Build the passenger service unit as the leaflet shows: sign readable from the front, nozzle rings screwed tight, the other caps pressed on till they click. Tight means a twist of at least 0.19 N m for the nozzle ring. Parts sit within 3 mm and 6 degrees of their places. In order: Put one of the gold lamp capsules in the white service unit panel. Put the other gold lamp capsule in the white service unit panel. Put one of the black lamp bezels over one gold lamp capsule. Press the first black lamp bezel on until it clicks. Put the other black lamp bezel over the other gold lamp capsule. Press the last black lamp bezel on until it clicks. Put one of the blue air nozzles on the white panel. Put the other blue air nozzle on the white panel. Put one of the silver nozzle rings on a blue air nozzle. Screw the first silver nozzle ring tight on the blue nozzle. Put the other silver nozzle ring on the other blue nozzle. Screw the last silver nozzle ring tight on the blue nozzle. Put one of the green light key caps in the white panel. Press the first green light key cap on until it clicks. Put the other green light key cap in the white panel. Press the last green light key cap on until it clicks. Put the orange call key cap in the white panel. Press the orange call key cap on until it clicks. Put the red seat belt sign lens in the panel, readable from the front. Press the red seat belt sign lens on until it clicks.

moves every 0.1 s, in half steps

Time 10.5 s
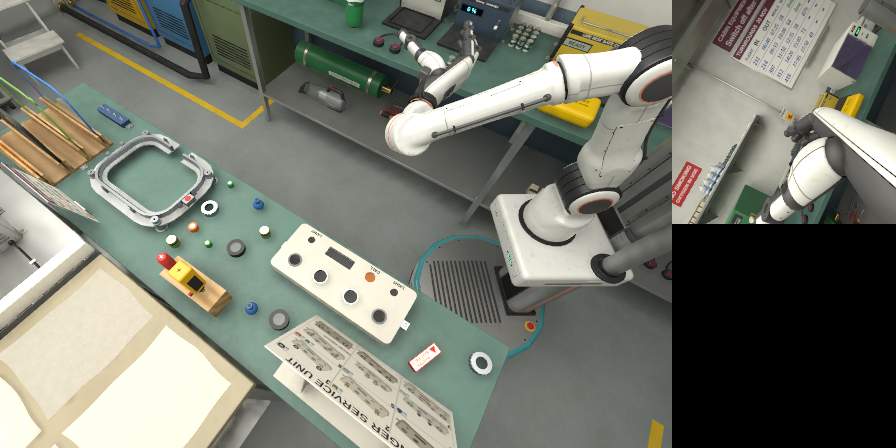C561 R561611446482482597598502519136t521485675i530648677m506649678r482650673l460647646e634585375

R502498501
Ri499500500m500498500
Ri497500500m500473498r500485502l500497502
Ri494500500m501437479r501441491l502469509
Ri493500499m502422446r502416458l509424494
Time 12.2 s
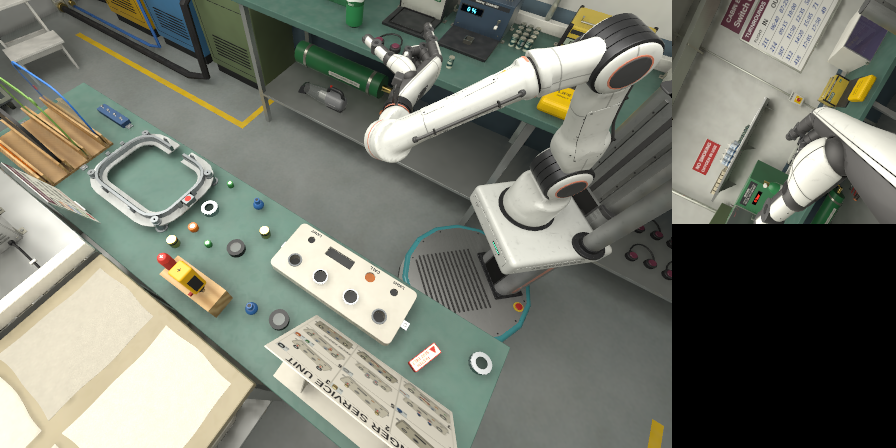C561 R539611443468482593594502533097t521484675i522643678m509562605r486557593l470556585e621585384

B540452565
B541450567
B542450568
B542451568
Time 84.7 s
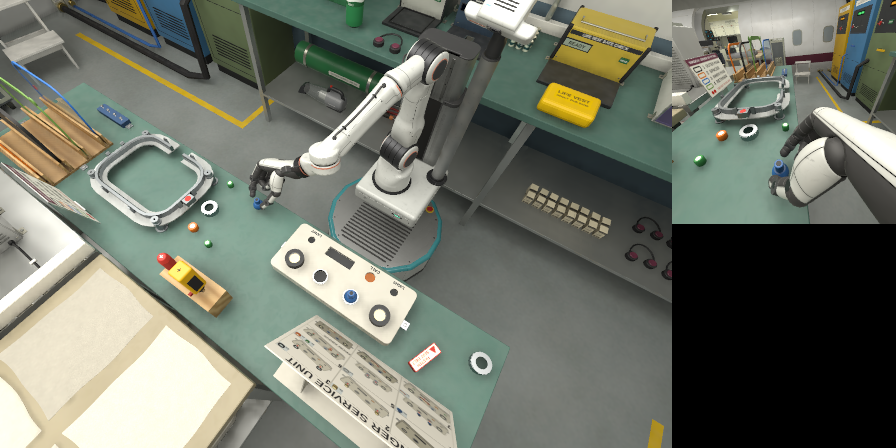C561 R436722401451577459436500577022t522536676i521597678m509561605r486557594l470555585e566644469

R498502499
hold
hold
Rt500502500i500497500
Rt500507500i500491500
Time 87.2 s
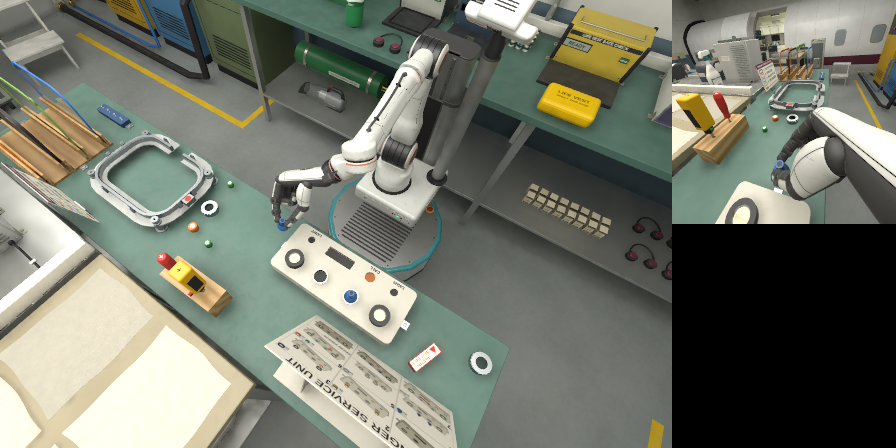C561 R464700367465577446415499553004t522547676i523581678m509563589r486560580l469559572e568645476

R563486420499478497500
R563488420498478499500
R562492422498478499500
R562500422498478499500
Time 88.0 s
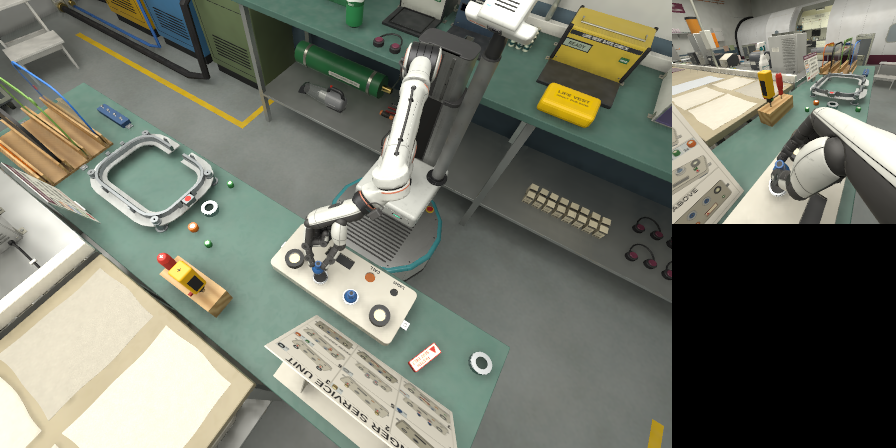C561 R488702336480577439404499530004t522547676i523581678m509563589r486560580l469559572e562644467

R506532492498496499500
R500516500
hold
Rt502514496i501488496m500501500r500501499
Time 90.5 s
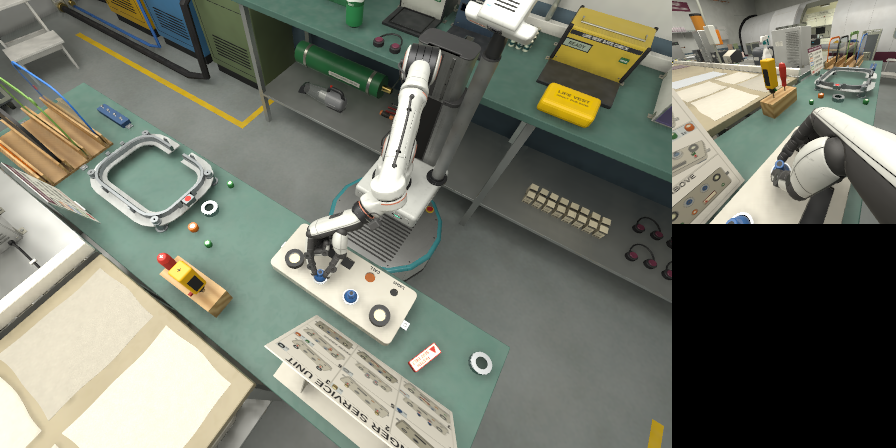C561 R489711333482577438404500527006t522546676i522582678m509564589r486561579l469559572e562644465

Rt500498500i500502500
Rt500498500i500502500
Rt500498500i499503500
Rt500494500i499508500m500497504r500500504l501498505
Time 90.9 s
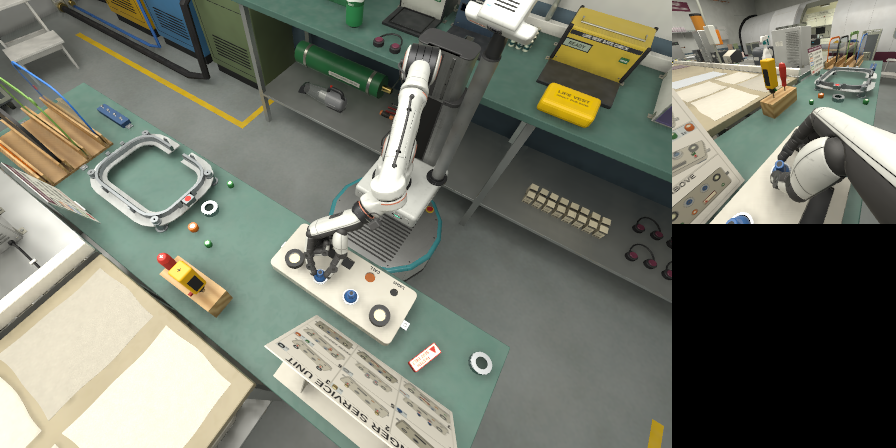C561 R489711333482577438404500527009t521544676i522584678m509564589r486561579l469559572e562644465

Rt500496500i499508500m500499505r500498505l500498504
Rt500498500m500498511r500497510l501497508
Rm499499507l500499505
Rm499500504r500500505
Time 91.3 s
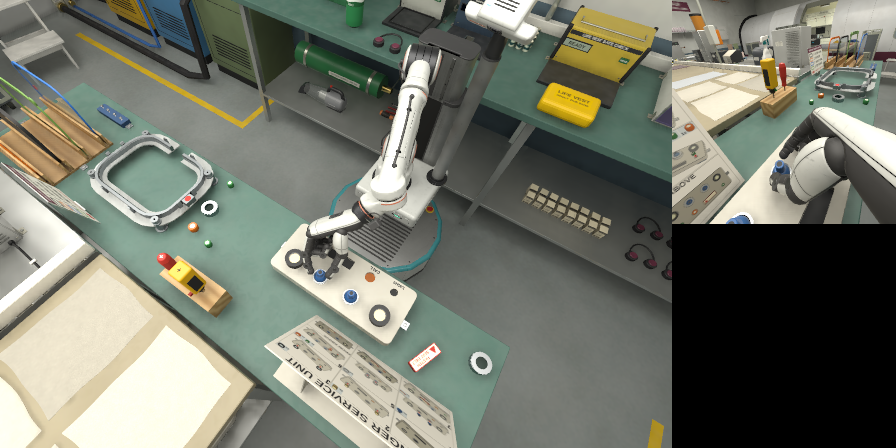C561 R489711333483577438404500527015t521541676i522592678m509561599r486558589l469556580e562644465

Rm500500503r500500503l501500502
Rm500500503r500500503l501500502
Rm500500503l501500502
Rm500500503r500499502l500500503
R499494502t500494501i500506500m500500503
R499482502t500488501i500511500m500500503
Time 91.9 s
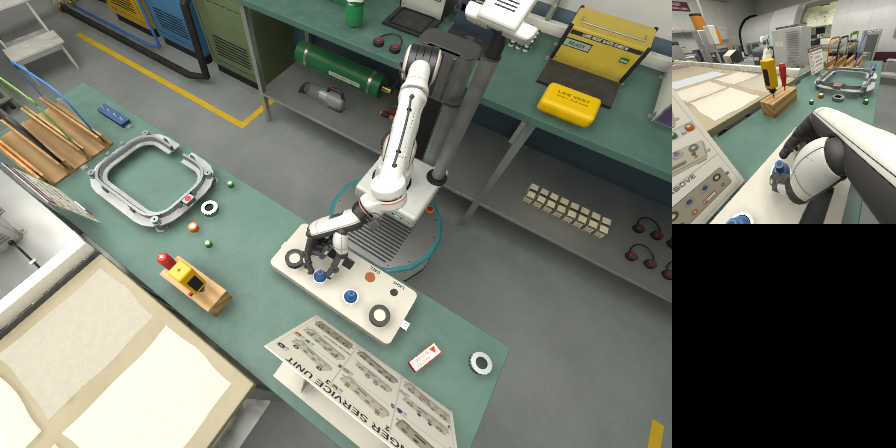C561 R489711333483577438404500527015t521541676i522593678m509561603r486557593l469556583e562644465

R504466500501496498500t500484500i500516500m499501502l501499501
R512450495503492499500t500482500i499517500
R531448482505486498500
R558460465510476498500t500493500
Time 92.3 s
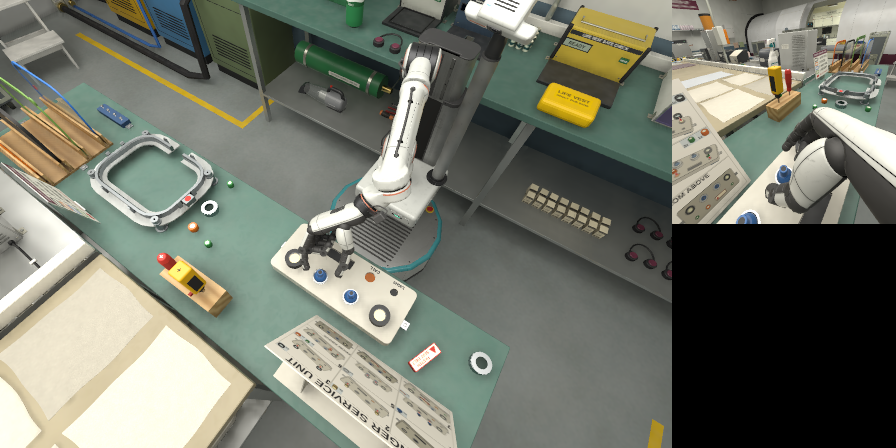C561 R493702331487578439402500521046t521520677i521613678m508562605r486557594l470555585e562644466

R576478456514468498500
R584490451514464498500i500501500
R584498451513462500500
R584504449515460501500
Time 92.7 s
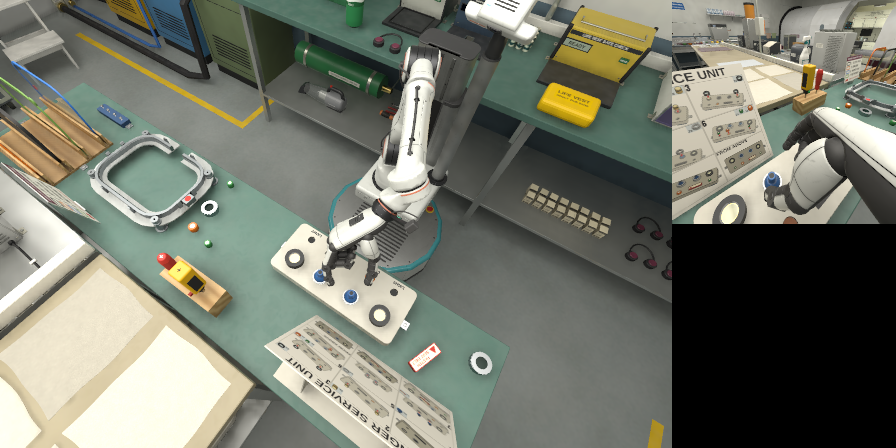C561 R511700321502585447400499496049t521518677i521615678m508562605r486557594l470555585e561644462

R584506449515458501500
R584508449517456502500
R584506449516456504500
R588506446515456505500
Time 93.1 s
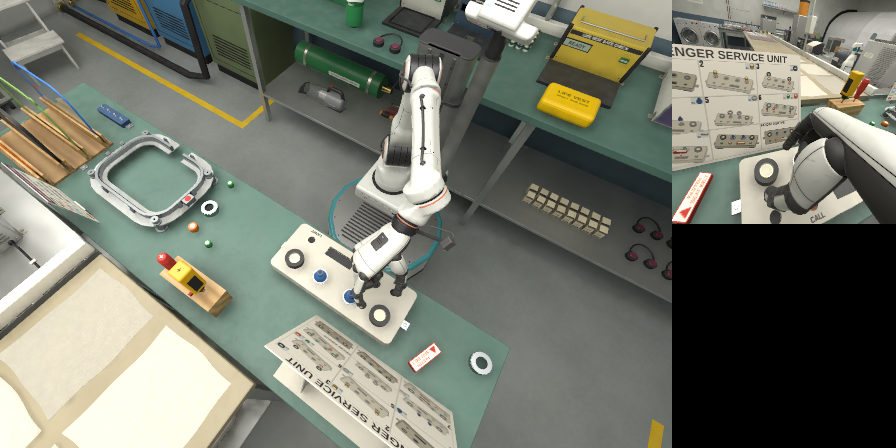C561 R531701310514591462407500464049t521518677i521615678m508562605r486557594l470555585e561645454

R587506448514456507500
R587508448514456507500
R589508449513456509500
R590508447511456510500
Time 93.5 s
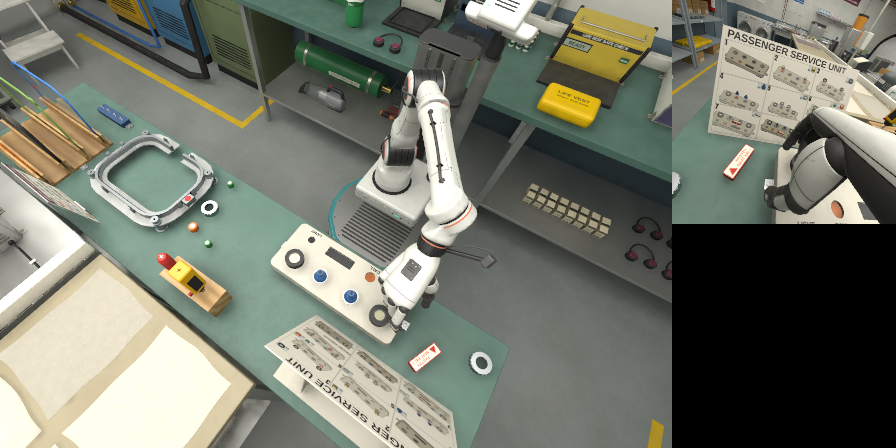C561 R551704299517596479423500436049t521518677i521615678m508562605r486557594l470555585e562647441

R589506449510456512500
R589508449510456512500
R591508450508458511500
R590510452505462512500
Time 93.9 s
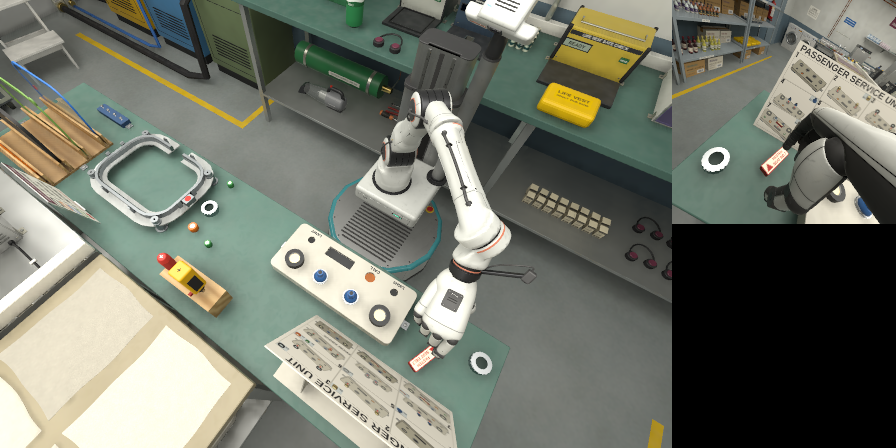C561 R570705288512599493448501415049t521518677i521615678m508562605r486557594l470555585e565653426

R590512452504462513500
R590518452503464511500
R582524454502468510500
R567530465500474509500
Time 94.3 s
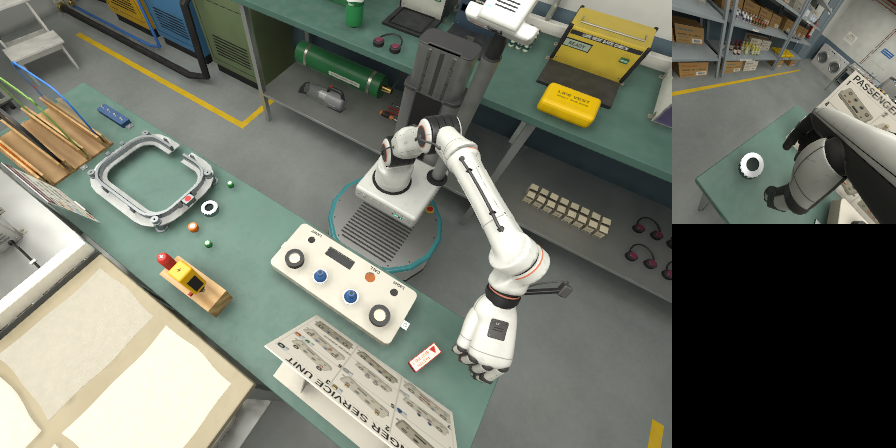C561 R589710278503600500472501404049t521518677i521615678m508562605r486557594l470555585e572662412

R547530474499480506500
R525526486499490502500
R509518496498496499500
hold
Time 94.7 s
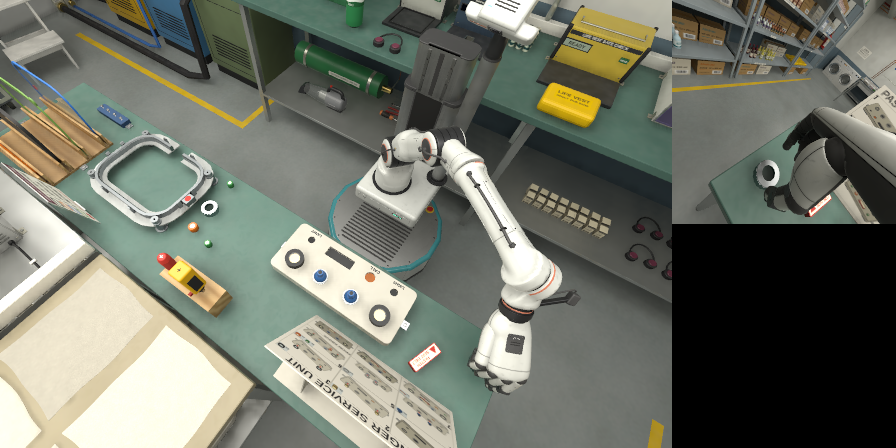C561 R596715274500600501482500402049t521518677i521615678m508562605r486557594l470555585e574666408

hold
hold
hold
R497514505
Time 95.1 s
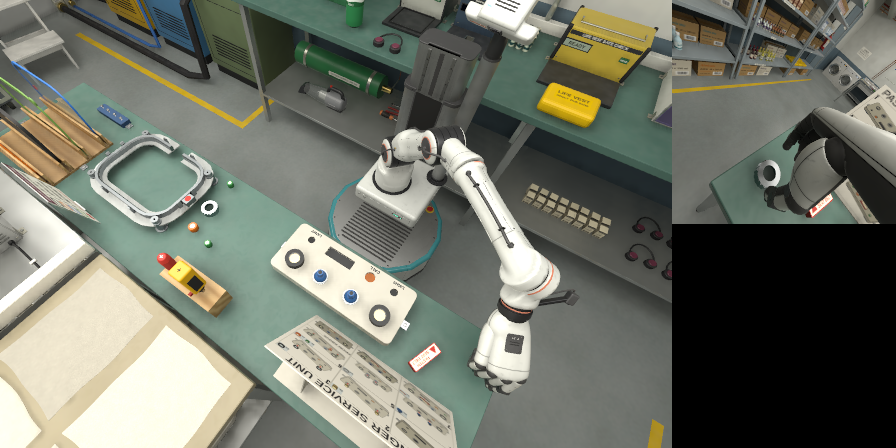C561 R596716274500600500482500402049t521518677i521615678m508562605r486557594l470555585e574666408

R498530508
R499540506
R499540506
R499532506
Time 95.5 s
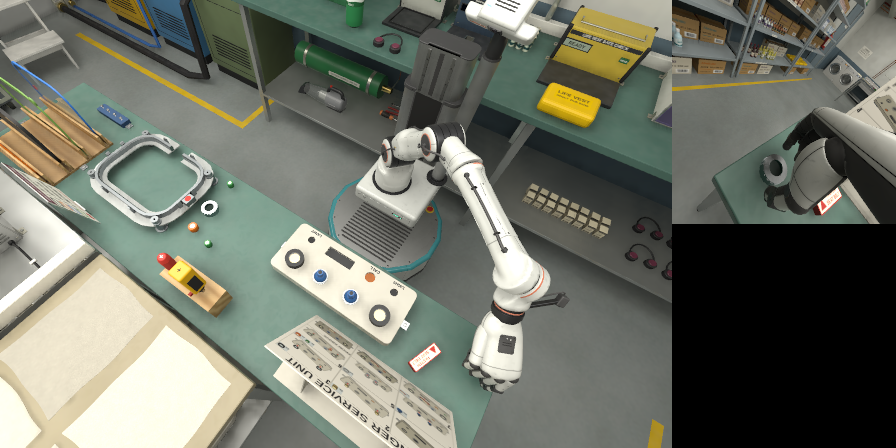C561 R595724275500600500482500402049t521518677i521615678m508562605r486557594l470555585e574664410

R500520504
hold
hold
R499496502
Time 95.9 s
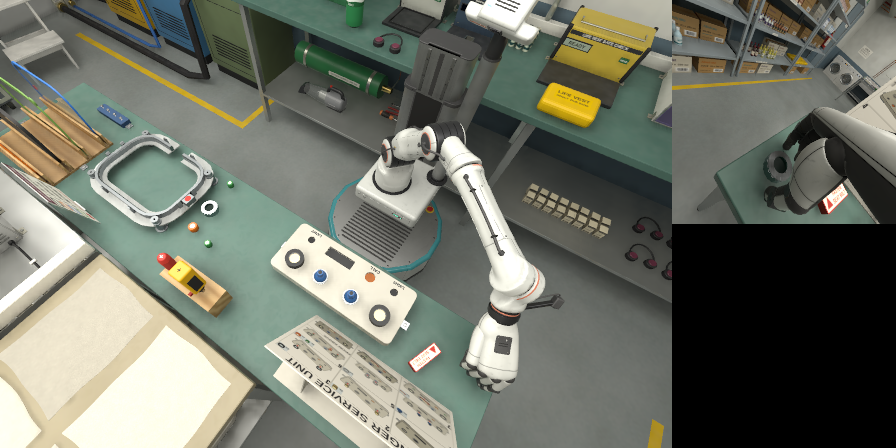C561 R596727275500600500482500402049t521518677i521615678m508562605r486557594l470555585e574664410

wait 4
R500496504
hold
hold
hold
Rt500506500i500494500
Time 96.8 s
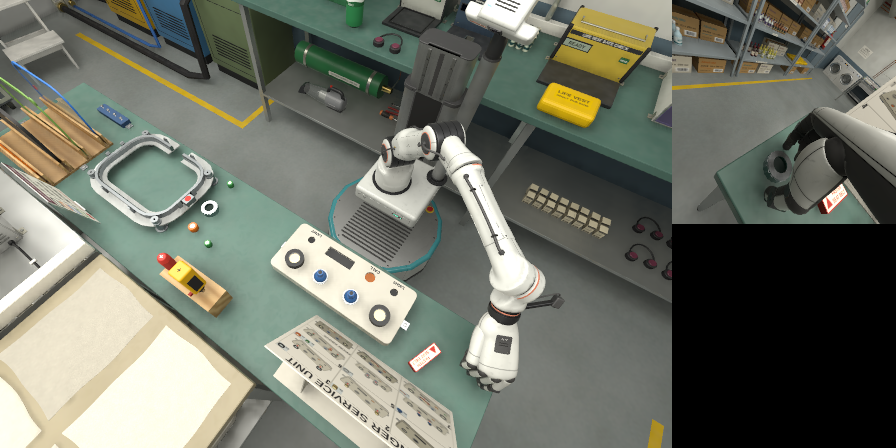C561 R596727275500600500482500402049t521518677i521615678m508562605r486557594l470555585e574664410

Rt500512500i500489500
Rt500512500i500488500
Rt500511500i500494500
Rt500503500i500493500
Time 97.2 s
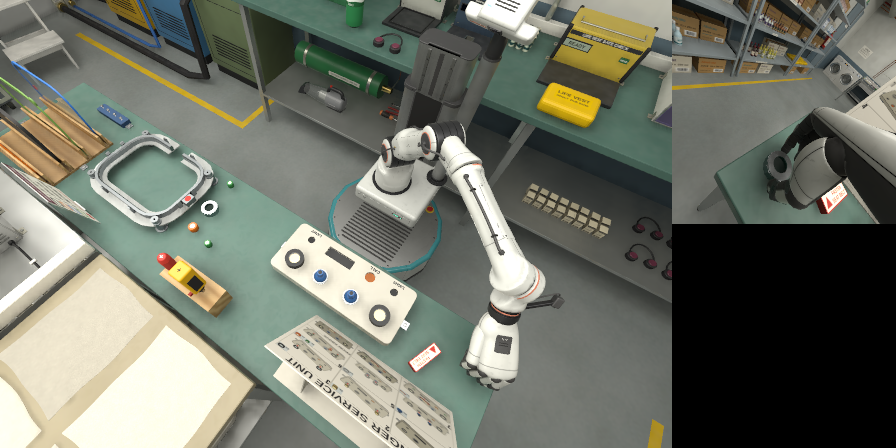C561 R596727275500600500482500402032t521530677i521604678m508562605r486557594l470555585e574664410

Rt500498500i500498500
Rt501504499i501491499m500500499r500500499l500501499
Rt501512497i501486497m501500496r500500496l501500496
Rt501517497i502482496m501500495
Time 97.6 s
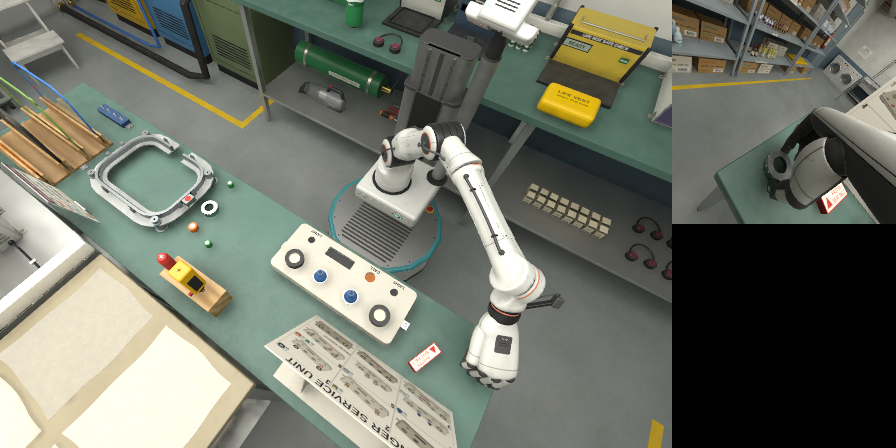C561 R596727275500600500482500402030t522530677i522601678m509562603r486557592l470556583e574664410

Rt501516497m500500495r500500496l501501496
R498492504t501518497i502482496m500500495r500500496l501501496
R498480504m500500496r500500496
R487464507m500500496r500501496l500501497
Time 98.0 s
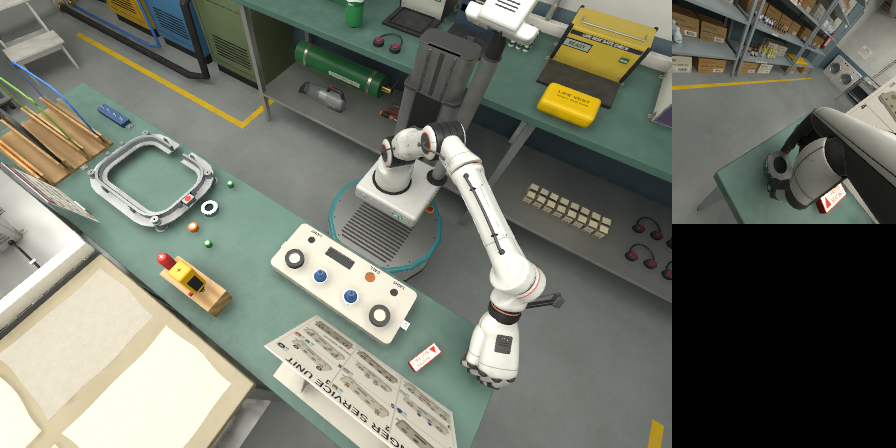C561 R595726276500600500482500402029t521531677i522600678m509562598r486557588l470556579e574663410

R471454517m500500496r500501496l500501497
R449450526
R427450537m500500496r499501496l500501497
R413456543
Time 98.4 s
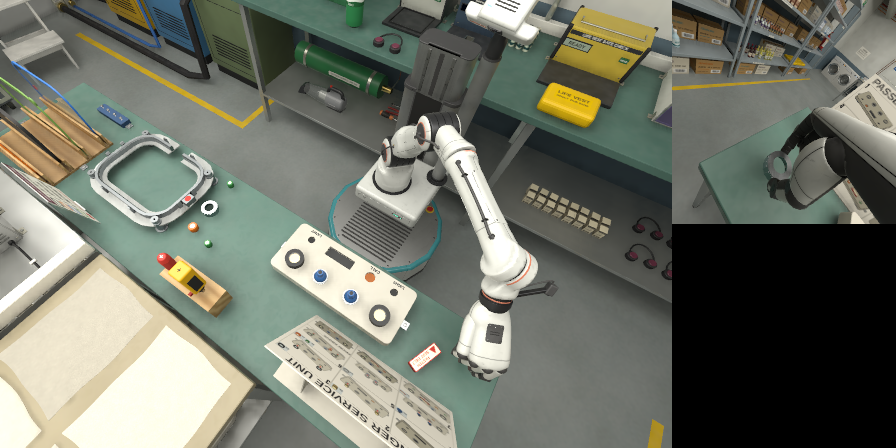C561 R585716280500600500482500402029t521531677i521600678m509562593r486557583l470558575e569659416

R407462547m500501497l500501498
R407470547502500501500m500502498r500502498l500501498
R407474547
R404474548
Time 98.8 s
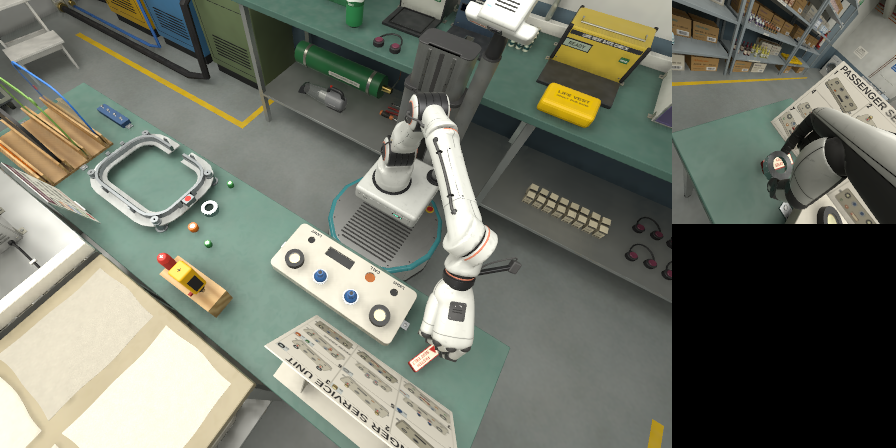C561 R564709290500600500482500402030t521531677i521600678m509564589r486559580l469559572e562652427

R407474547r499502499
R406472548
R406474548
R407474547
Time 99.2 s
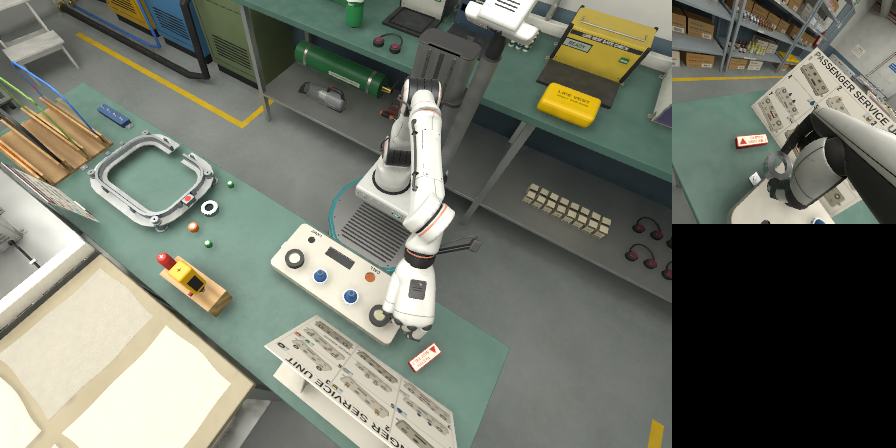C561 R544704300501600500483500402030t521531677i521600678m509564589r485561579l469559572e558649436

R404476548
R407478547
R404482548
R412490545
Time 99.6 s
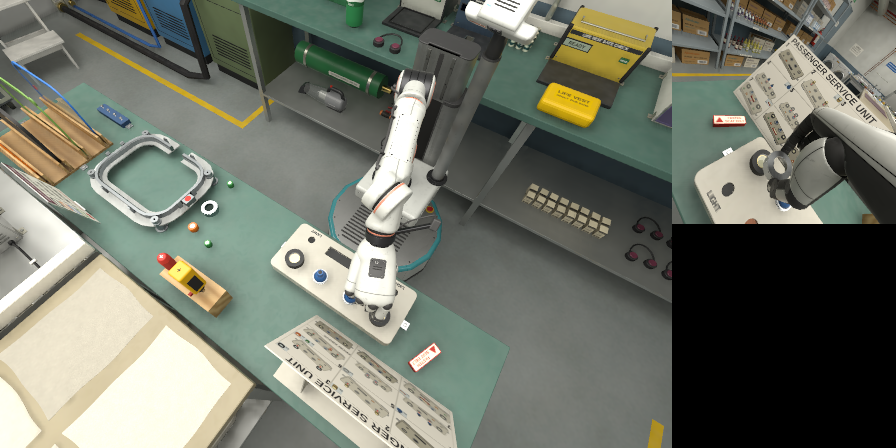C561 R523699310501600500483500402030t521531677i521600678m509564589r485561579l469559572e554647442

R422504539501502503500
R446514526
R472520515
R491518509
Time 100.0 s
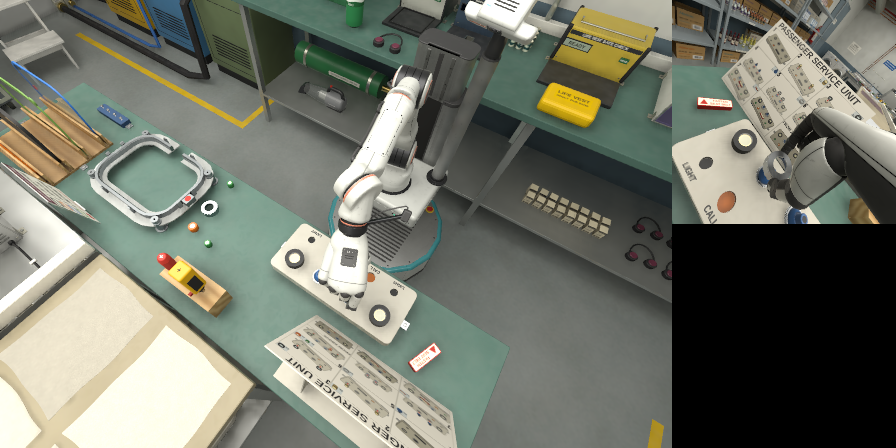C561 R511702316500600500482500402030t521531677i521600678m509564589r485561579l469559572e553647444

hold
R499498502
hold
hold
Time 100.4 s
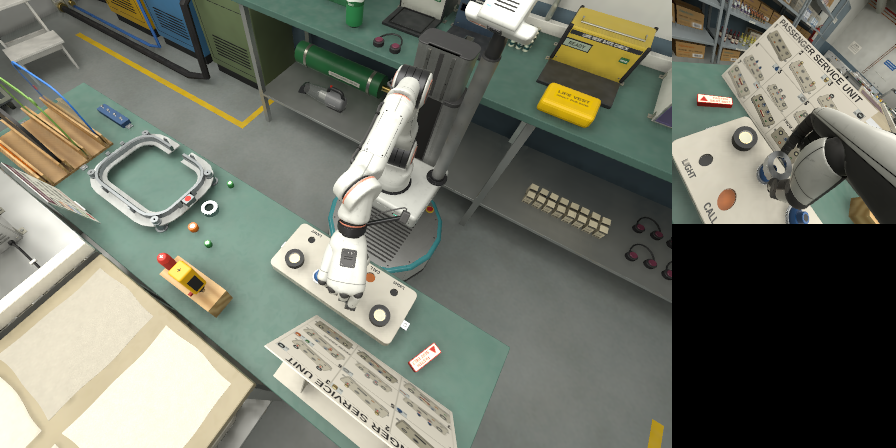C561 R510703316500600500482500402030t521531677i521600678m509564589r485561579l469559572e553647444

hold
R500500504
R499502506
R500512504
R501522503
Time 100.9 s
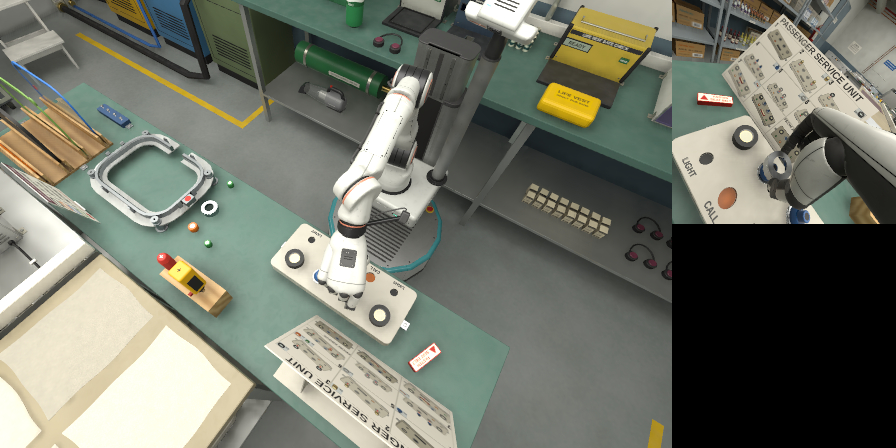C561 R510705317500600500482500402030t521531677i521600678m509564589r485561579l469559572e553647445

R501528503
R501528503
R501522503500506500500
R499514502500514500500
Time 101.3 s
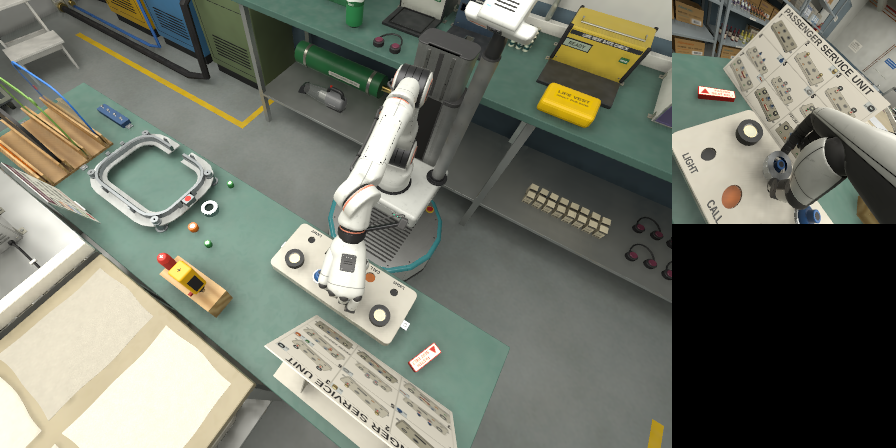C561 R511711317500600500480500402030t521531677i521600678m509564589r485561579l469559572e553647445

R501510503500524500500
R500506504500532500500
R500502504500536500500
R501500503500536500500
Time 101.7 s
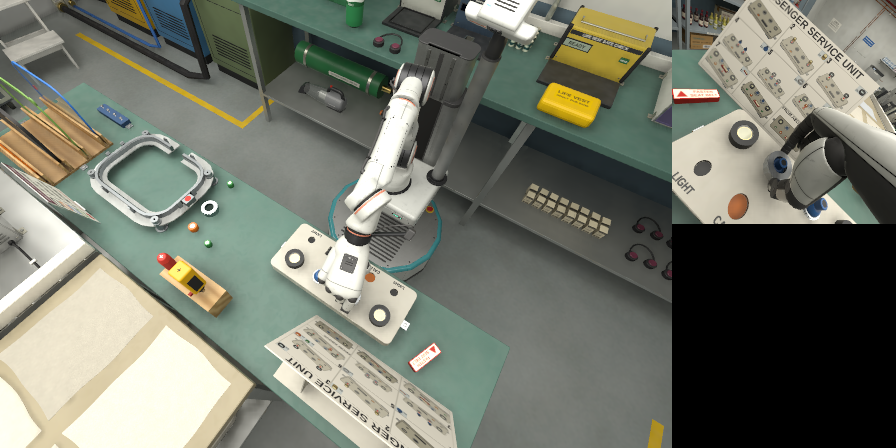C561 R510713317501600500459501409030t521531677i521601678m509564589r485561579l469559572e555646446

R501500503499536502500
R501500503499536502500
R501500503500536500500
R501500503502532501500
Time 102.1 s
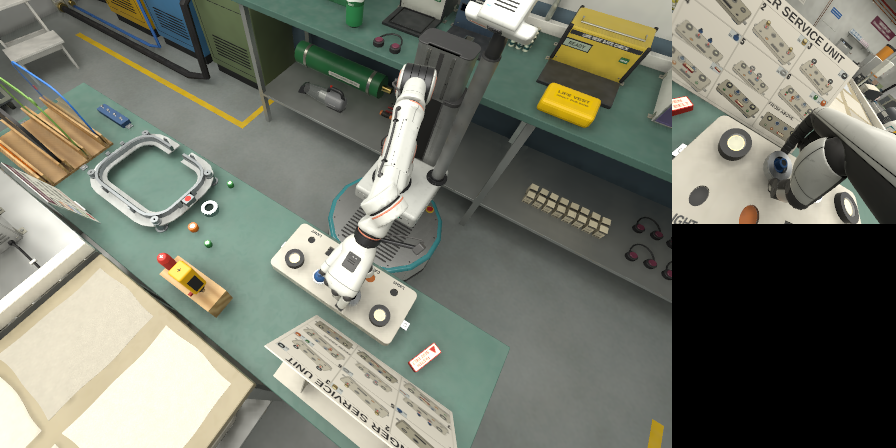C561 R510713317501600499435500424030t520531677i521601678m509564589r485561579l469559572e556646445

R501500503502520501500
hold
hold
Rt502513498i502486498
Rt501504499i501495499
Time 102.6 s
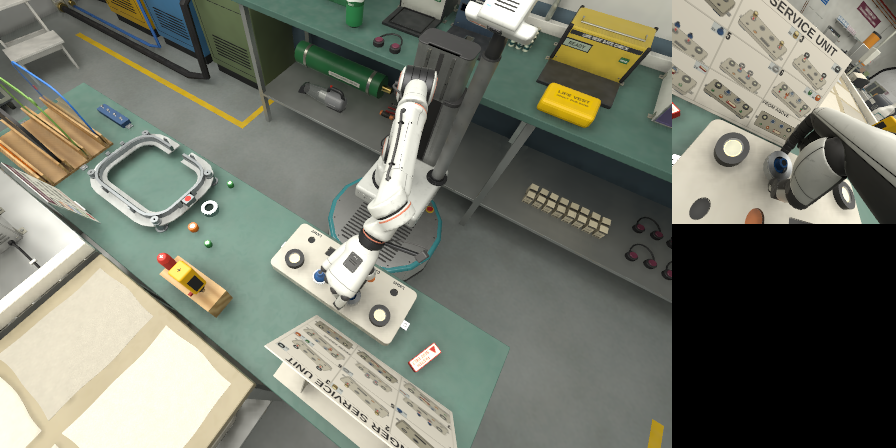C561 R510713317500600500429500430031t520531676i522602678m509564589r485561579l469559572e556647444

Rt500499500i500501500
Rt500499500i500501500
Rt500498500i500501500
Rt500498500i500502500
Rt500494500i500505500m500499502r500499502l500499502
Rt501495500i500506500m500499508
Ri500504500m500497511r500497509l501497507
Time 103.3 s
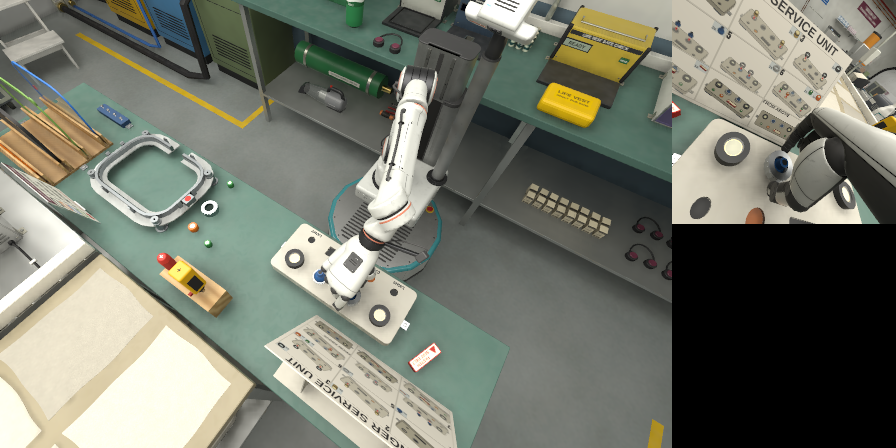C561 R510713317500600500429500430039t520525677i522608678m509563592r485560581l468558573e556647444

Rm500498510r500498506l501498504
R502498501m500500508l501498508
R512498490r501498505
R524498483m500501503l501499506
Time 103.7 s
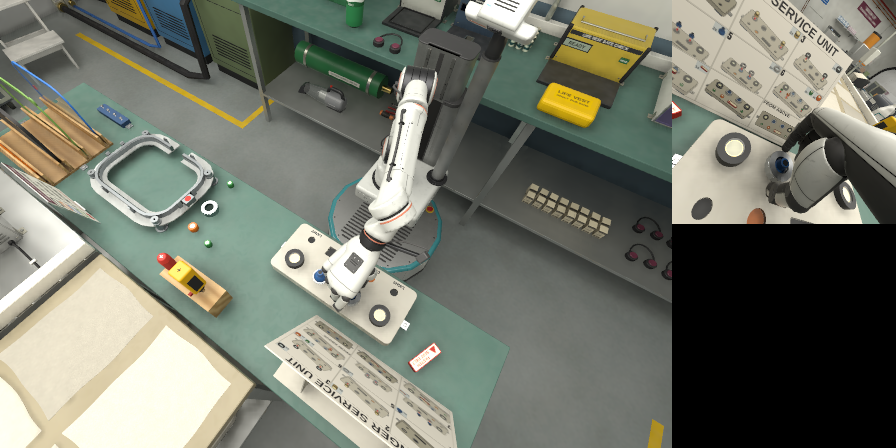C561 R511713316500600500429500430040t521524676i522609678m509562604r486557588l469556582e556647443

R540498496r500499504l501500503
R542498515500498500500m500500501r500501502
R511496519498496499500r500501502
R474498516500496500500r500501502
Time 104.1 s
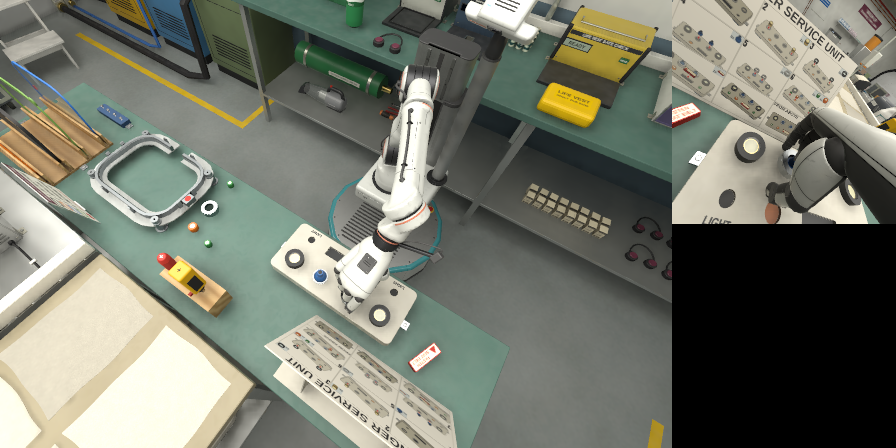C561 R518713316500600500430500428042t521524676i522613678m509562605r486557592l470556584e558646445

R457500523500496500500i499496499
R459500535500496500500i499495499
R471498544500496500500i499494499
R479496541i500493499
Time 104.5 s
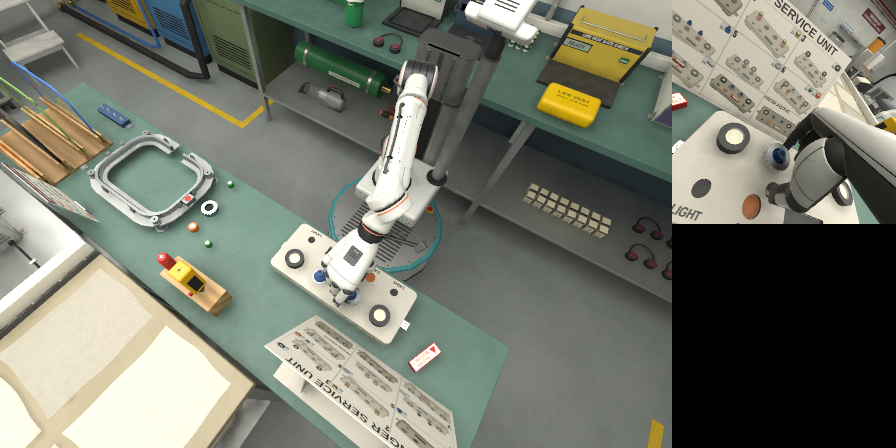C561 R511713321500600500433500426043t521524676i521613678m509562605r486557594l470556585e557645450

R463498497500498500500i500492500
R448498453500496500500
R476502454i500500501
R520500479500496500500i500503500
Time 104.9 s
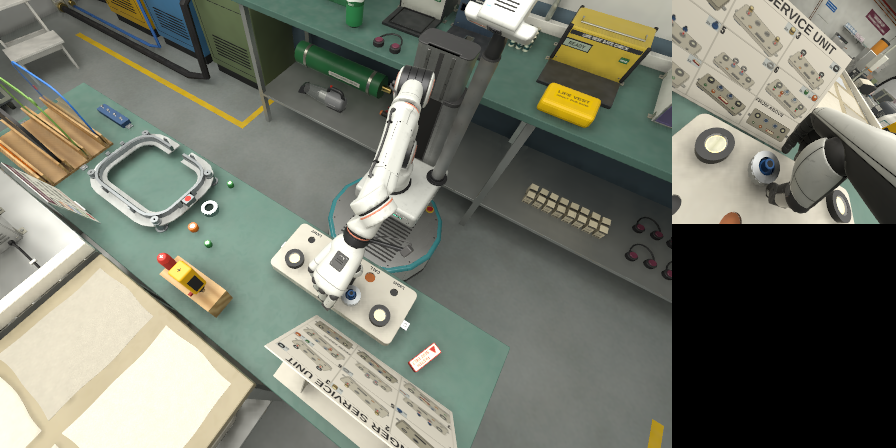C561 R503713318500600500434500425039t521523676i521606678m509562605r486557594l470556585e554647443

R544496484t502501500
R540498475497496501500t504502500
R528500463t504503500
R522498466500496500500t504505500
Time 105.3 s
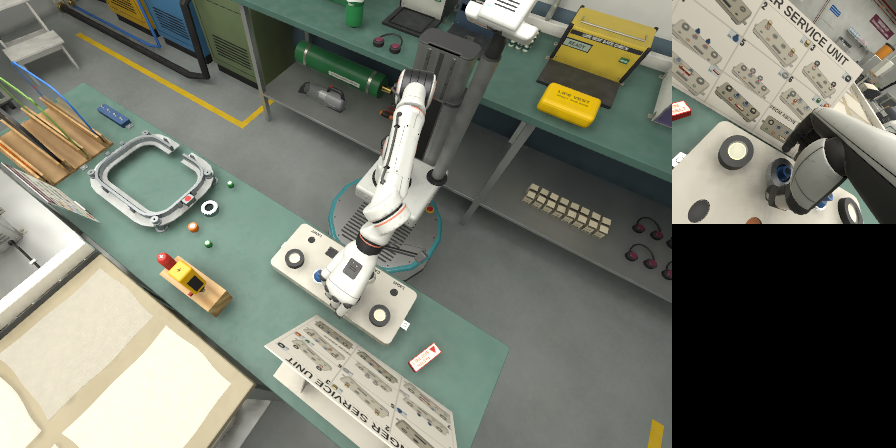C561 R511713313500600500437500423044t520520677i521609678m509562605r486557594l470556585e555648441

R536498509500496500500t503507500
R546498555498496499500
R518494552498496499500t499501500
R474498525500496500500t498499500
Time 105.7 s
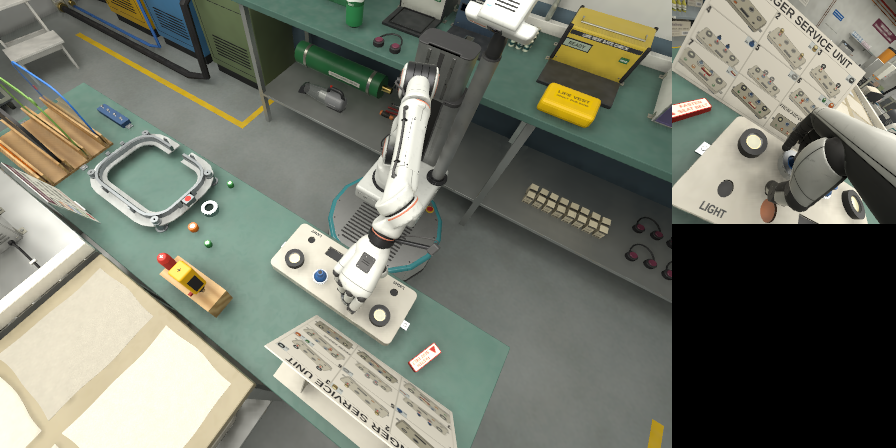C561 R518713317500600500439499420040t523526677i522613678m509562605r486557594l470556585e558646448

R452500518t498498500
R456498529501498498500i500495500
R468498540500496500500i500494500
R474500538500496500500i500493500
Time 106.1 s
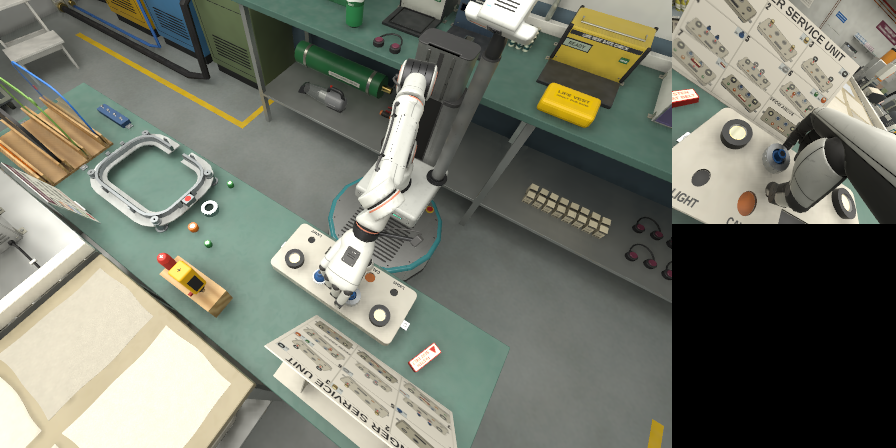C561 R510713322500600500442500419042t521524677i521613678m509562605r486557594l470556585e557645451

R463498493i500492500
R453498447500498500500
R484502452502496501500i500500499
R524500483500496500500i500503500
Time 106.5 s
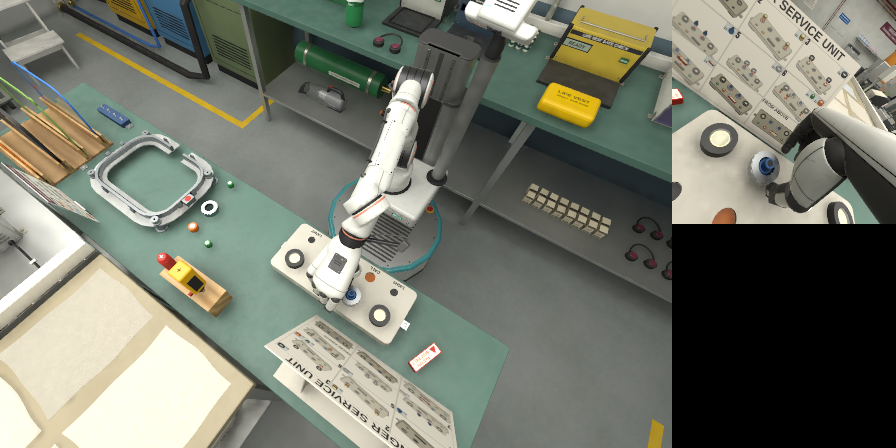C561 R503714317501600501444501417040t520523677i521606678m509562605r486557594l470556585e554647443

R544496489497496501500
R542498479497496501500t503502500
R533500465500496500500t504503500
R527500469t504505500
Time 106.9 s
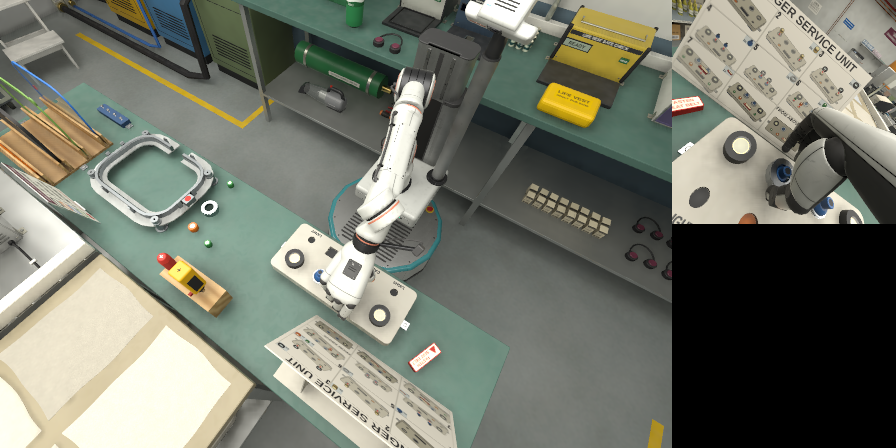C561 R512714312500600501447501415045t520519677i521609678m509562605r486557594l470556585e555647442

R534498513500498500500t503507500
R542498559498496499500
R512494556497496501500t500501500
R471498521500496500500t499499500
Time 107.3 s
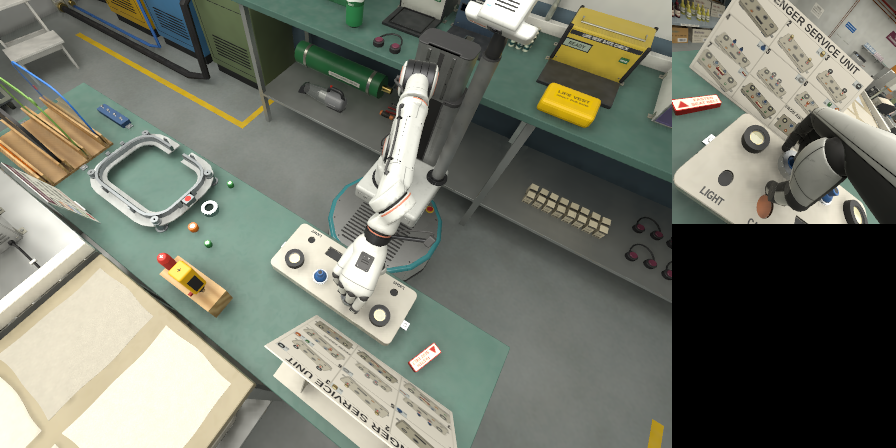C561 R518713318499600499449499414040t523526677i522612679m509562605r486557594l470556585e558645449

R452502511501496498500t498498500
R452500523501496498500i499496499
R461498536t499499500i499495499
R468498536500498500500i500494499
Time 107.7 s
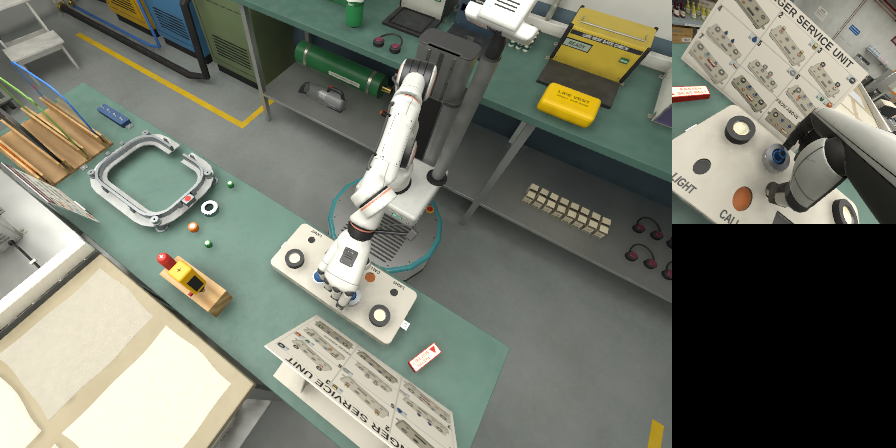C561 R509714322500600500452500412042t521524677i521613678m509562605r486557594l470556585e556645451

R465498489500496500500i500493500
R463500441
R490504450502498501500i500499500
R525500486500496500500i500502500
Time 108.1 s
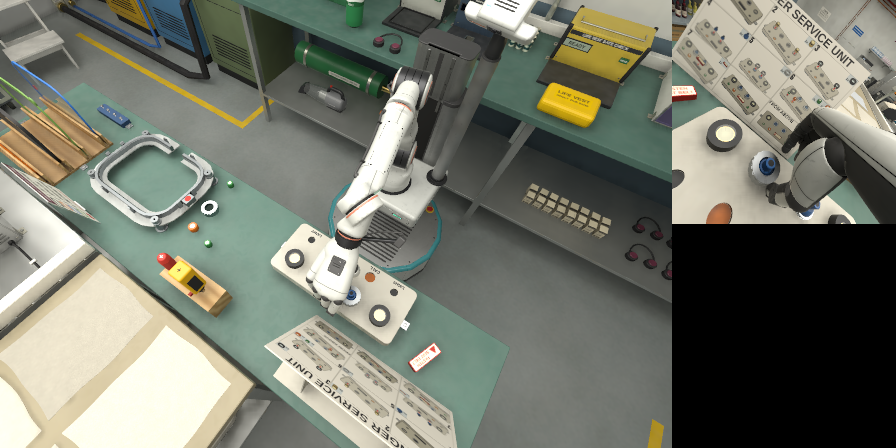C561 R503714316500600501454501411039t521524677i521607678m509562605r486557594l470556585e553647443

R546494494497496501500
R547496483497496501500t503502500
R538500470t504503500
R531498471500498500500t504505500
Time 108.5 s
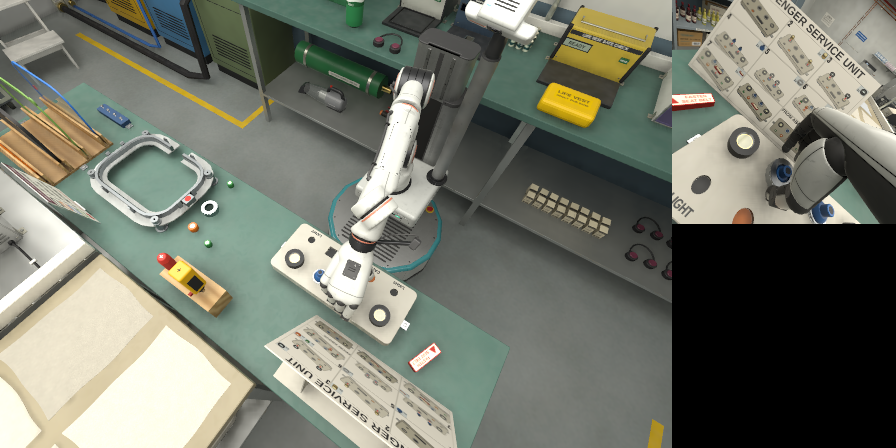C561 R512714312500600500457500410045t520519677i521608678m509562605r486557594l470556585e554647443

R534498517500496500500t503507499
R534498565498496499500t502507499
R506496555498496499500t500501500
R469498516500496500500t498498500
